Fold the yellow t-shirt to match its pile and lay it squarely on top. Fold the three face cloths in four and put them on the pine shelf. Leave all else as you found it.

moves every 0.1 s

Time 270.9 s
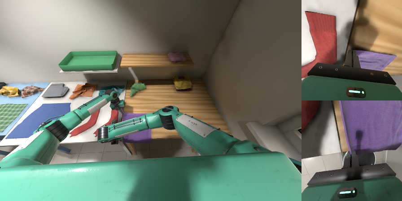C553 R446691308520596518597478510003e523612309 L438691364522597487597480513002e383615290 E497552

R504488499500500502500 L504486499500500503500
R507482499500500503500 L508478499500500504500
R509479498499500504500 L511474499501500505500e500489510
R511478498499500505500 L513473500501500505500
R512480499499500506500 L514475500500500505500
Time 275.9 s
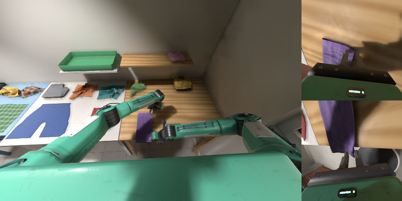C553 R500691307450586508587549509020e613612298 L499692363476597490597524505020e443613311 E497552

R506500499 L504500499
R502500500 L502499499
hold
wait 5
L499499498
hold
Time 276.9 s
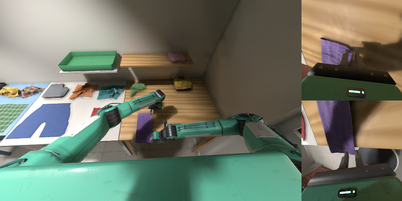C553 R501692307450586508587549508020e614611297 L501692363476597490597524505020e445613311 E497552

hold
hold
R505489498500500500507 L503489499500500500507
R511479496501499500512 L506478500500500500509
R510478494505497499500e512487501 L504472499501500498500e492490508
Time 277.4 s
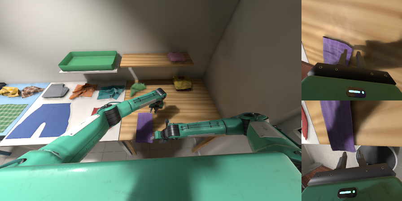C553 R504686306450586509587549510032e617609297 L502686363477597490597524506029e444611311 E497552

R504484493509496496503 L499471498502501497500
R499489492512494494500 L491472499502501496500
R496492491514493494503 L486475498501500495500
R496494491515492494500 L481477497501500495500
R496495491515492493503 L478478497502500495500
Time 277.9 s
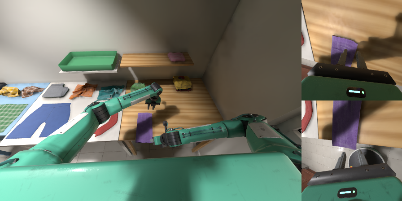C553 R504681303457587524588535531041e617610296 L496672363484599494599516505029e430609314 E497552

R495496490515493493500 L475480497502500495500
R494496491515493494503 L472482496502500495500
R494497491515493494500e486510504 L470484496502501496500
R493497492515493493503e484509505 L469485496501501496500e464495494
R493497493515492493500e484510503 L469486496501500495500e464494492
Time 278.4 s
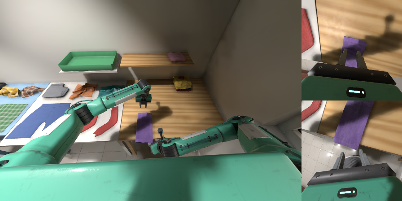C553 R501680299463583540586515548047e610616297 L483664361492600497600508505029e410608311 E497552

R494498492515492494503e485510501 L471487496502500495500
R494499493515493494500 L473489495502500495500
R494499494514493493500 L474489496502500496500
R495500495513493490500 L476490496501500497500
R495500495512494488504 L477490496500500498500
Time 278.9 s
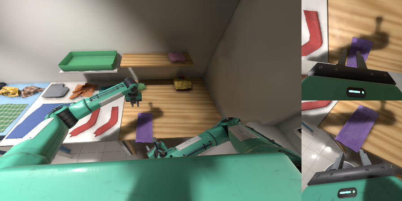C552 R498679296468575558578486561054e601622298 L468658360501600500600499505029e393606305 E497552

R495501496511494488500 L478491496500500498500
R495502496511494487500e474506508 L477491495500500498500
R495503495511494487500e473506508 L478491494500500498500
R494503496511494487504e473506505 L478491494500501498500
R495504496511494487500e475506503 L478491495500500498500
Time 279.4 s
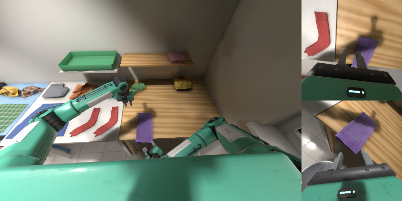C553 R495681294478569569563456564058e587626301 L456654357505600501600495504029e382604299 E497552

R495505496511494488500 L478492494500500498500
R495506496511494488500e481510496 L478492494500500498500
R495505496511494488504e486514489 L478492494500500497500
R495506496511494487500e489515485 L479493493
R495507496511494487500e490514484 L479493493500500498500
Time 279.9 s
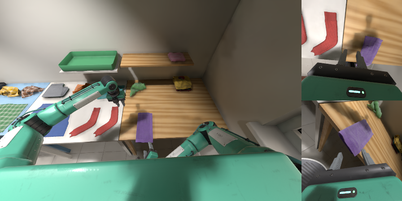C552 R492685293485558580542431558062e578632297 L444650355509600501599491504029e371601291 E497552

R494508496511494488500e490514484 L479493493500500498500
R495509497511494488504e492513485 L478495493500500498500
R495509498511494488500e492512484 L479495493500500498500
R494509497511494488500e492511484 L479495493500500498500
R494510497511494488500e493511484 L479496492500500498500
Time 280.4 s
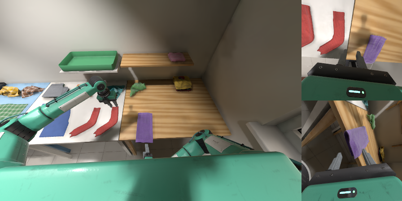C552 R489690291487544589518413546066e573639288 L432648351514599501599486504029e362598283 E497552

R495511498510494488503e494511484 L479496492500500498500
R495511498510494488500e495510484 L481497492500500498500
R496510498509495490500e497508485 L483498493
R497507499507496493500e498506488 L488498494500500499500
R498505499505497495500e499505491 L492498496500500499500
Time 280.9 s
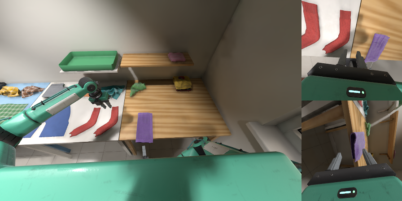C552 R486695291486532594498405532069e571644280 L423647348517599501598483504029e356594276 E497552

Re499503495 L496499498
R501501499500500499500
R501500500 L501499499
hold
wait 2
R502499499 L502499499
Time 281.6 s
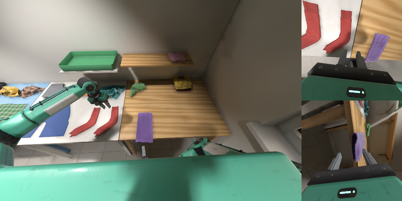C552 R486696291486531594496405531069e570645279 L422647348517599501598483504029e355594274 E497552

hold
L502499499
hold
hold
R502500504
R502500509e506501497
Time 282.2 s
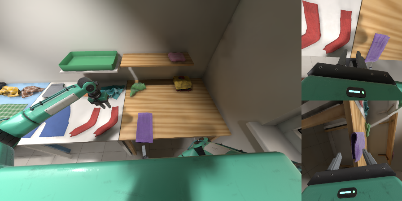C552 R487696292486531594496405531069e571645279 L422647348517599501598483504029e355594275 E497552

R502500514501501500500e508502494
R501500517501502500500e505500497
R501500518500502500500e501498503
R501500516500502500500e500497506
R501499514500502500500
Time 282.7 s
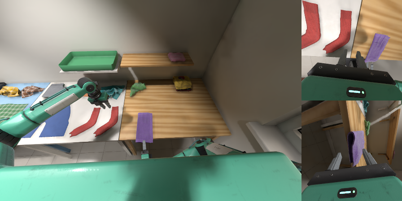C552 R487696301489531595496405530069e573644279 L422647348517599501598483504029e355594275 E497552

R500499513500502500500
R501499512
R501499511
R500499510
R500500509
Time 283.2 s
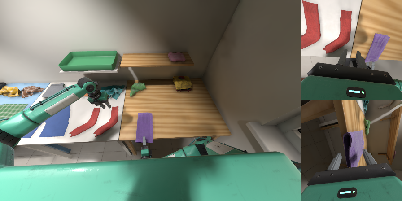C552 R487696308491531595497405531069e573643281 L422647348517599501598483504029e355594275 E497552

R500500507
R501499506
hold
hold
R501499499500500500497
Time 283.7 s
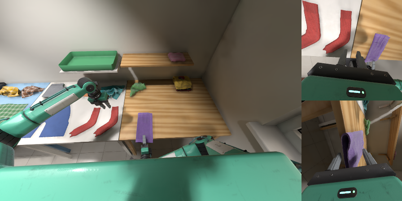C552 R487696310491531595497405531067e573643282 L422647348517599501598483504029e355594274 E497552

hold
R501499499500500500493
hold
R501498500500500501494
hold
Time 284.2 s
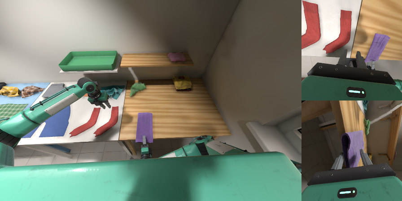C552 R487696310490531595497405531053e574643282 L422647348517599501598483504029e355594274 E497552

R500498499500500500494
R500497498
R501497498500500500493
R501497499
R501496499501500500494
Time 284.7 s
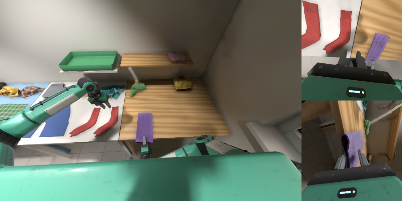C552 R487695310490531595497405531034e574643282 L422647348517599501598483504029e355594275 E497552

R501496498
R501496498500500500495
R501496498e499498504
R501496498500500500497
R501497497
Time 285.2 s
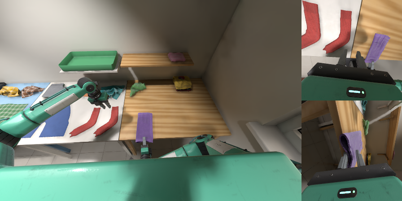C552 R487693309490531595497405531026e574642283 L422647348517599501598483504029e355594274 E497552

R501498498500500500491
R501500499
R501503500500500500492
R501504500
R501503499500500500497
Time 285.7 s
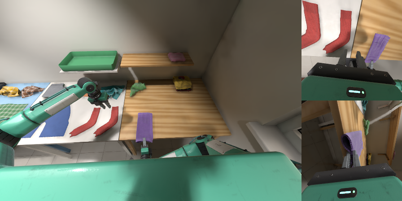C552 R487694309491531595496405531005e574642283 L422647348517599501598483504029e355594274 E497552

hold
R500500499500500501497
hold
hold
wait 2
R501494500497501500500
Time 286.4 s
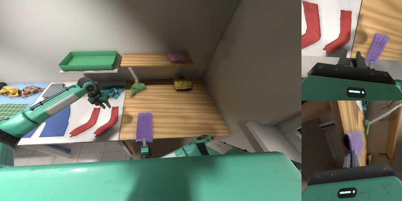C552 R487694309490531595497405531005e574643282 L422647348517599501598483504029e355594274 E497552

R501487501493501499500
R501481503489501499500
R501477505486502499500
R501476507485502499500e508490514
R501477508484502499500e506490515
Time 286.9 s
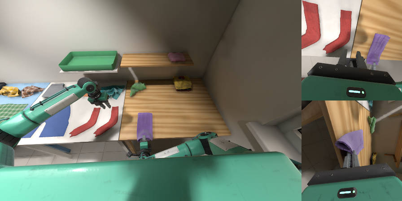C552 R487685312494550586496413550005e578639287 L422647348517599501598483504029e355594275 E497552

R501479509484502499500
R501481510484502499500
R501483512484501499500
R501484514484501499500
R501485515484500499500
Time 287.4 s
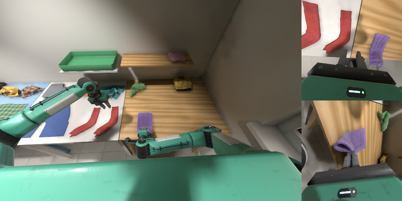C552 R487675318497573568497432573004e580635293 L422647348517599501598483504029e355594274 E497552

R500485517484500499500
R500486520484500499500
R500487521484500499500
R500490521484500499500e497487517
R500493521484500500500
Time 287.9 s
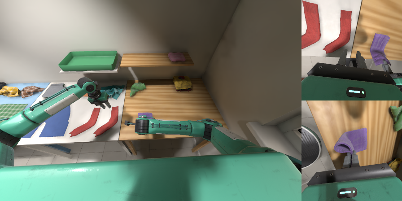C552 R486668329498590544495456590005e579629300 L422647348517599501598483504029e355594274 E497552

R501496522484500500500
R501499522484500499500
R500503522484500499500
R500506522484500500500
R500510522484500500500
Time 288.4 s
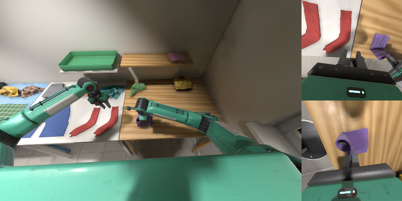C553 R486669341499599515495485599005e575624306 L422647348517599501598483504029e355594274 E497552

R501512522484500499500
R501513521484500499500
R501514520485500499500
R500515518488500499500
R500516516490500500500
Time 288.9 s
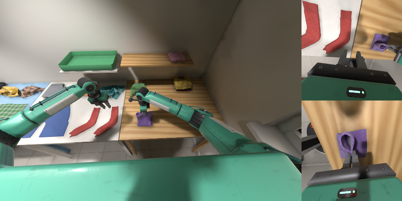C553 R486677353501599487495513599005e564621311 L422647348517599501598483504029e355594274 E497552

R501519514490500500500
R501520513490500499500
R501520512492500499500
R501519510493500500500
R501515507494500500500
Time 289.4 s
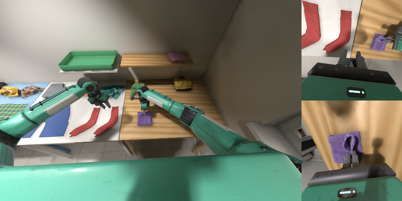C553 R486688360501595470496530595005e551617313 L422647348517599501598483504029e355594274 E497552

R501510503496500500500
R501505501498500500500
hold
hold
hold
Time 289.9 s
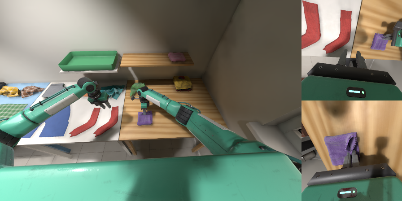C553 R486691361501594466496534594005e546616314 L422647348517599501598483504029e355594274 E497552

R501498498500500500510
R501497497
R501497497
R502496498500500500507
R501496498
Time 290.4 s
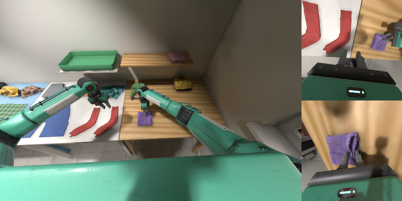C553 R486690361502594466496534594022e547616313 L422647348517599501598483504029e355594274 E497552

R501497499
R501498502
R501499506
R500499510
R500499512500500500503
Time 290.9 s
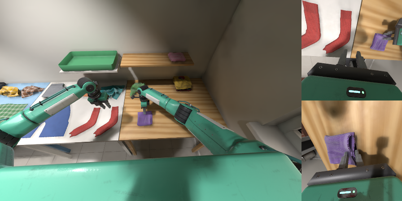C553 R486690364502594466496534594022e545614315 L422647348517599501598483504029e355594274 E497552

R500499510
R501499507
hold
hold
hold
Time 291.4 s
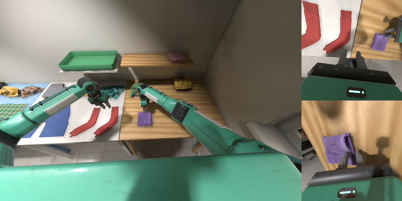C553 R486690367502594466496534594025e540611316 L422647348517599501598483504029e355594274 E497552

hold
hold
R501489502502500500503
R501479504505500500507
R501474504510500501500
R501475499513500501503
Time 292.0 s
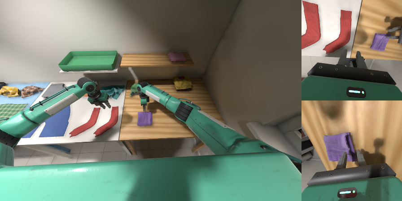C553 R486683369501596474496526596032e548612316 L422647348517599501598483504029e355594274 E497552

R502480489514500501500e535509497
R501486479515500501504
R502491470516500501500
R502493466516500501500
R502496466515500501500
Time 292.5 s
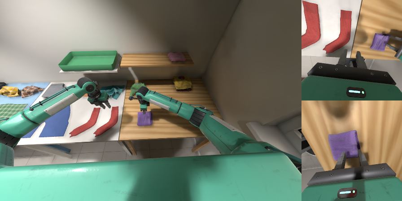C553 R486676358500600503496497600039e567620311 L422647348517599501598483504029e355594274 E497552

R501500468515500501505
R502505470516500501500
R502510470516500501500
R502513471514500501500
R501515474513500501500
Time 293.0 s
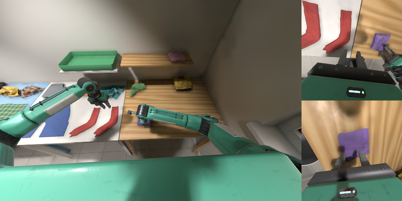C553 R486680342499595531496469595044e577627302 L422647348517599501598483504029e355594274 E497552

R501513480510500501500
R501510485507500500503
R501505492504500500500
hold
hold
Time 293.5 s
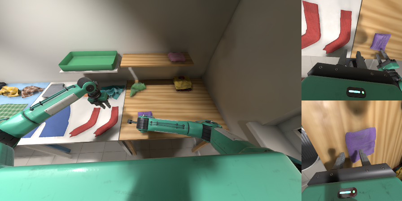C552 R486684336498591542496458591047e579631298 L422647348517599501598483504029e355594274 E497552

hold
hold
hold
R501504503502499500503
R500508506505499500505
R500510506506500500500
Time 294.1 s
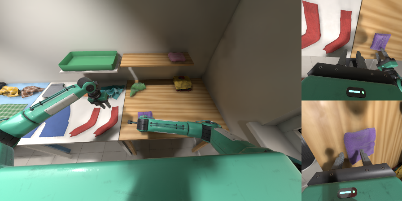C553 R486687338498589546495454589052e578631298 L422647348517599501598483504029e355594274 E497552

R500510506505500501500
R500510506505500501500
R500508506505500501500
R500505505504500500500
R500502503502500500491
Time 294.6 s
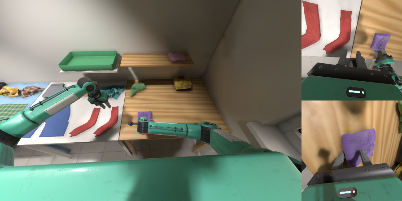C552 R486691341498585553496447585052e578633296 L422647348517599501598483504029e355594274 E497552

R500502501
R501502500
R501502499
R501502499
R501502499500500500491
